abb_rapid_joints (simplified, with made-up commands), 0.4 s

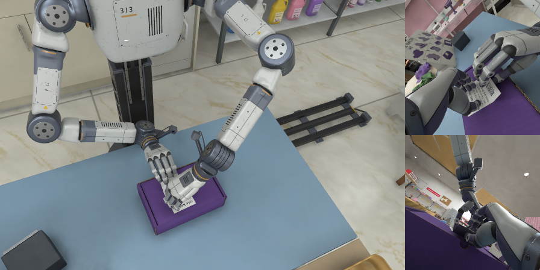R joints 22 27 -86 96 97 82 -70, 477 -45 924, 92 3 -38, 38 1 93, 20, tips 15 28 125, 21 63 126, 4 62 126, -12 63 121, -27 65 110. L joints 87 14 -122 77 128 -28 -52, 531 -43 909, 0 0 -100, -2 100 0, 31, tips 15 -23 124, 21 -69 125, 4 -69 125, -12 -71 121, -28 -73 109. Torso joints 800. Base. Camera 916 -237 1856, -49 31 -81, 42 90 9
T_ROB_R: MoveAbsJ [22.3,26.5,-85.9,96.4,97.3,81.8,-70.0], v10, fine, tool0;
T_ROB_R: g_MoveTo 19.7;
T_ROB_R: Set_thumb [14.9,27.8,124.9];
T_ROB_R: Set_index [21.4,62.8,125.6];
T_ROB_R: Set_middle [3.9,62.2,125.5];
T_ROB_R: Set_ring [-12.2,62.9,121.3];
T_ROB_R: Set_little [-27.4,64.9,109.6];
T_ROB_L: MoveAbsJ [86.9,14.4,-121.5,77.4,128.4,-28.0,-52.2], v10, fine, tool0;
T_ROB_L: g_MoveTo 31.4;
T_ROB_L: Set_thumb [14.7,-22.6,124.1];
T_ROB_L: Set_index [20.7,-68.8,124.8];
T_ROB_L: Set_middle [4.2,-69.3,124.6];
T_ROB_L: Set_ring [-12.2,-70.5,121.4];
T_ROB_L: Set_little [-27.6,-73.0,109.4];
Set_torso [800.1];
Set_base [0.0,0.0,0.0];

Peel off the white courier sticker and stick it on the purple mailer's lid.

T_ROB_R: MoveAbsJ [21.9,26.9,-86.0,97.3,97.1,82.1,-70.4], v20, fine, tool0;
T_ROB_R: g_MoveTo 4.1;
T_ROB_R: Set_thumb [15.3,33.1,123.9];
T_ROB_R: Set_index [21.4,63.0,125.6];
T_ROB_R: Set_middle [3.9,62.0,125.1];
T_ROB_R: Set_ring [-12.2,63.6,121.8];
T_ROB_R: Set_little [-27.5,64.9,109.5];
T_ROB_L: MoveAbsJ [85.3,14.3,-121.3,76.1,128.4,-28.1,-53.3], v20, fine, tool0;
T_ROB_L: g_MoveTo 34.0;
T_ROB_L: Set_thumb [15.5,-23.1,124.4];
T_ROB_L: Set_index [20.6,-72.2,125.6];
T_ROB_L: Set_middle [4.2,-71.8,125.7];
T_ROB_L: Set_little [-27.7,-73.2,109.4];
Set_torso [799.3];
